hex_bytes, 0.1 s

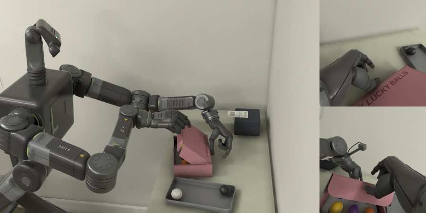R 53 765 1284, 64 74 19, 76 -61 -20, 22, tips 15 20 124, 15 71 126, 6 43 74, -10 40 66, -21 39 60. L 190 888 1281, -29 76 -58, -95 -14 29, 18, tips 15 -24 124, 16 -71 126, 7 -44 74, -10 -40 66, -21 -39 60. Base. Camera 1727, -2 46 89, 100 5 0

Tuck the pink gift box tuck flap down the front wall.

8038207FD800800800CA7800800800800800800800800800800800800800800800800800800800800800C06800800800800800800800800800800800800800800800800800800
